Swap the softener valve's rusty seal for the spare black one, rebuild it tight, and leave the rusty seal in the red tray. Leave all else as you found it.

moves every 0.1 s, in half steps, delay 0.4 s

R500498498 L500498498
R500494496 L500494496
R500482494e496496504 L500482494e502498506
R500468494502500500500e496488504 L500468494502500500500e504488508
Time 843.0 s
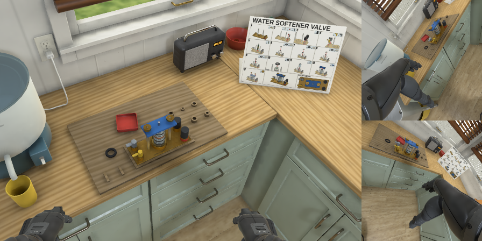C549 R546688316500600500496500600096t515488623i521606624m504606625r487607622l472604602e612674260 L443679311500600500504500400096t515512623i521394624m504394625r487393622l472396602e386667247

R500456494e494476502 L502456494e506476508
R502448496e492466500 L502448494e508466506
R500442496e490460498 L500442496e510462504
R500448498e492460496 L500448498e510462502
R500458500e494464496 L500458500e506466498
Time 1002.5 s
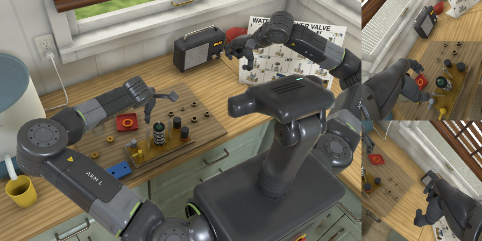C549 R558673466500600500433500574031t516515607i516578608m506544574r490540566l479539560e645653428 L477701434500600501498501400066t515493624i524412625m506413626r490460566l479461560e433637343

L395518526500480500500
L403536521500478500500
L421550519500474502500
L440554514500474502500
L464544509502480502500
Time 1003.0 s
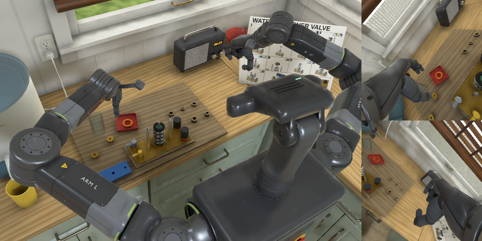C549 R558673465500600500433500574031t516515607i516578608m506544574r490540566l479539560e645653428 L446703442501600500518500402066t515494624i524412625m506413626r490460566l479461560e431642342

L480530503502488502500
L492514498
hold
hold
hold
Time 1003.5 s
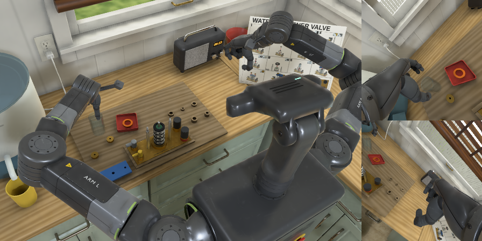C549 R557673466500600500433500574031t516515607i516578608m506544574r490540566l479539560e645653428 L432715445501600500536500407066t515494624i524412625m506413626r490460566l479461560e432648346

L500520498500498500500i500501500
L498540496t500497500i500503500m500503500
L498548494t500495500i499502500m500502500
L498536496t500498500i500502500
L500518498t500497500i500502500m500502500
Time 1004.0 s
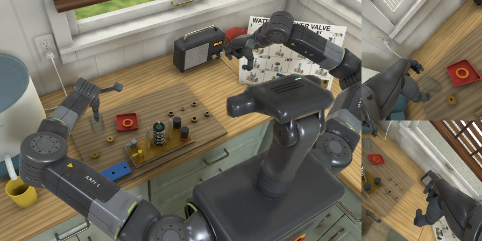C549 R558673466500600500433500574031t516515607i516578608m506544574r490540566l479539560e645653428 L431717445501600500537500407066t515494624i524412625m506413626r490460566l479461560e432649346

L500506496t500501500i500501500m500501500
hold
Lt500498500i500503500m500503500
Lt500492500i500509500m500508500
Lt500488500i500512500m500512500
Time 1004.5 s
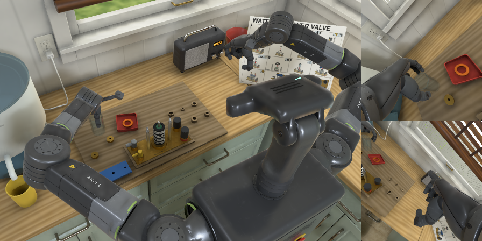C549 R558673466500600500433500574031t516515607i516578608m506544574r490540566l479539560e645653428 L431725445500600500537500407059t515490624i524416625m506416626r490460566l479461560e432653347

Lt500489500i500511500m500512500
Lt500499500i500499500m500500499
Lt501494499i499499499m500500498r500500498l500500498
Lt501489498i499501499m500502498r500500497
Lm500504499l501500497
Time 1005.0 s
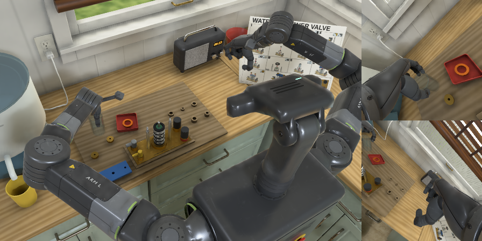C549 R558673466500600500433500574031t516515607i516578608m506544574r490540566l479539560e645653428 L431725445500600500537500407046t515485625i524425626m506423626r490460566l479461560e432653347

Lt500490499i500507500m500508499r500500497l501499497
Lr500500497
Lt500490499l500500498
Lr500500497l500500498
Lt500488498l500500498
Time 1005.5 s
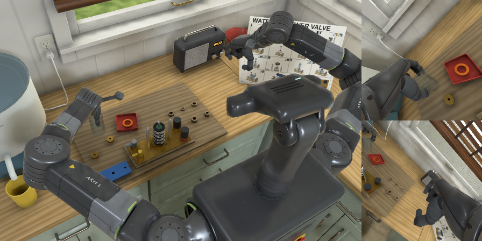C549 R558673466500600500433500574031t516515607i516578608m506544574r490540566l479539560e645653428 L431726445500600500537500407045t515483624i524423625m506422625r490460563l479461556e432653347

L500494498
L500476498r500499497l500499498
L500454498
L502430498
L508412496e502454492
L520402493r500499499l500499499e504448490
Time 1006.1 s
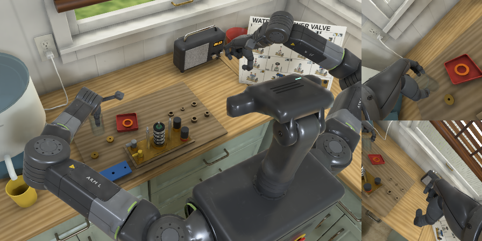C549 R558673466500600500433500574031t516515607i516578608m506544574r490540566l479539560e645653428 L431724445501600500537500407045t515484624i524424626m506423625r490460559l479460553e432652347

L528396491e506446488
L540402489
L548406486500502500500r499498499
L565424482500512500500
L583444479500522500500
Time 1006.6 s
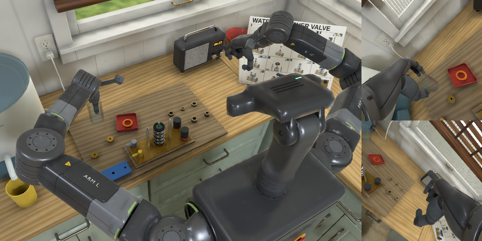C549 R558673466500600500433500574031t516515607i516578608m506544574r490540566l479539560e645652428 L435702444500600500537500407045t515484624i524424626m506423625r490459556l478459551e432641344

L593470475498528500500
L599484473498530498500
L601494473498530498500
L603494473500530498500e508488506
L603494473500530500500e512484510
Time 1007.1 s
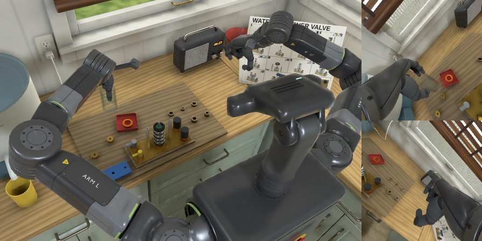C549 R558673466500600500433500574031t516515607i516578608m506544574r490540566l479539560e645652428 L453685440500600500525500403045t515484624i524424626m506423625r490457556l478458551e434632341

L601494473500530500500e514486514
L591498475500528498500
L577502477500524498500
L548520484498514498500
L522536491
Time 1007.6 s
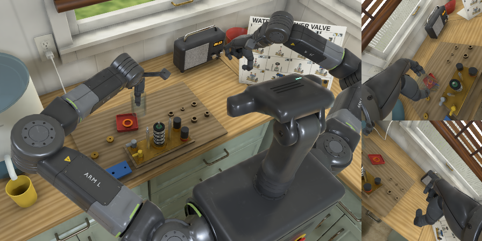C549 R558673466500600500433500574031t516515607i516578608m506544574r490540566l479539560e645653428 L480684434500600500498500400045t515484624i524424626m506423625r490457556l478458551e436629343

L504540496500502500500
L500532496
L500524496
L500518496
L500510496
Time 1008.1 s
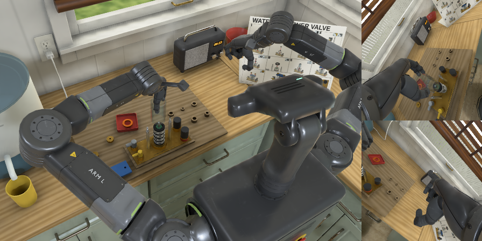C549 R558673466500600500433500574031t516515607i516578608m506544574r490540566l479539560e645653428 L491691431500600499486499401045t515484624i524424626m506423625r490457556l478458551e438631346

hold
hold
hold
hold
L498500494
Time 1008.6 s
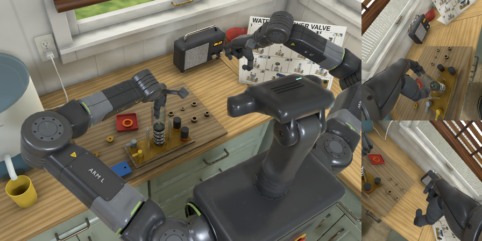C549 R558673466500600500433500574031t516515607i516578608m506544574r490540566l479539560e645653428 L491695431500600499486499401045t515484624i524424626m506423625r490457556l478458551e437633347

L498502494
L498506496500498498500
L500508496
L500510496
L500510496
L500510498
L500506498
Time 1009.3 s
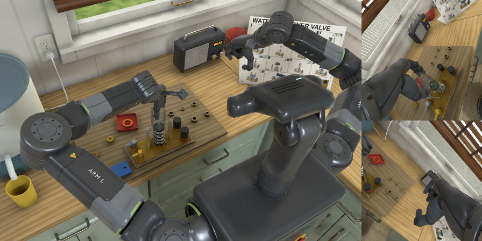C549 R558673466500600500433500574031t516515607i516578608m506544574r490540566l479539560e645653428 L491697430501600499487499401045t515484624i524424626m506423625r490457556l478458551e437634347

hold
hold
L500518496
L500540496e500512508
L500556496t502488499m500506499
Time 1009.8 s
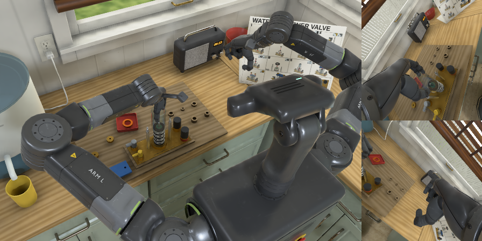C549 R558673466500600500433500574031t516515607i516578608m506544574r490540566l479539560e645653428 L491699430501600499487499401045t515484624i524424626m506423625r490457556l478458551e437635347

L500558496
L500556496
L502548496502500500500
L500536496
L500526496
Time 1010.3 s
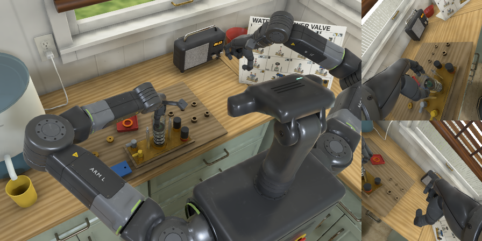C549 R558673466500600500433500574031t516515607i516578608m506544574r490540566l479539560e645652428 L492709430501600499487499401045t516484625i524424626m506423626r490457556l478458551e437639350

L500512496t500488498i499506499
hold
L500498498
hold
Lt500491499i499504499m500505499
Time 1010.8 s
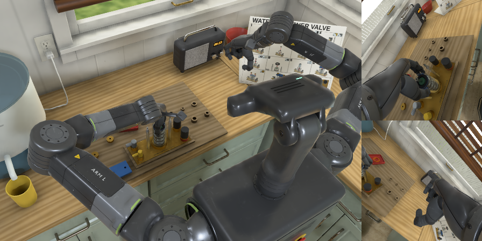C549 R558673466500600500433500574031t516515607i516578608m506544574r490540566l479539560e645652428 L492719430501600499487500401045t516484625i524424626m506423626r490457556l478458551e436645351

Lt500497500i500501500m500501500
Lt500501500i500499500m500499500
Lt500501500i500499500m500498500
Lt500502500i500498500m500498500
Lt500502500i500497500m500497500
Lt500505500i500494500m500495500r500501501l500501501
Lr500501502
Lt500502500r500502506l501502505
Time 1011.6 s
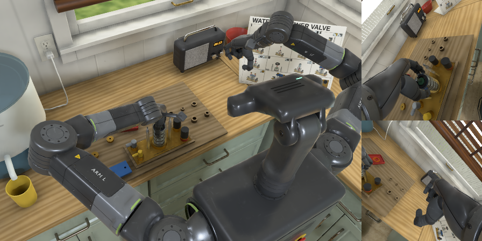C549 R558673466500600500433500574031t516515607i516578608m506544574r490540566l479539560e645652428 L492719430501600499487500401049t515486625i524423626m506421626r490457556l478458551e436645351

Lr500501504l501501504
L498496496t500502500i500497500m500498500r501503504
L498482496t500504500i500496500m500497500r500501505l501501503
L500464496
L500444498l501501503
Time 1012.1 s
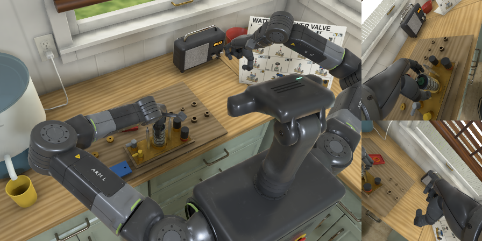C549 R558673466500600500433500574031t516515607i516578608m506544574r490540566l479539560e645652428 L492719430501600499487500401058t515490625i524417625m506416626r490459561l478460555e436645351

L496430496500498500500m500499500l500500502
L481430483500488502500
L463442465500476502500r500500501e487460458
L442464446500472500500e474474439
L426486434500472500500e466494427
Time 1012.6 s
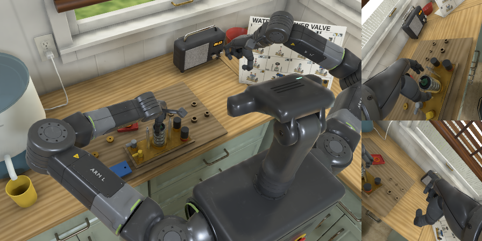C549 R558673466500600500433500574031t516515607i516578608m506544574r490540566l479539560e645652428 L492711430501600500487500401065t515494625i524413626m506413626r490460565l479461558e436639349

L420500429500472500500e463504419
L420502429500472500500e467506417
L422508431500470500500
L424518432500470502500
L432540438498470502500
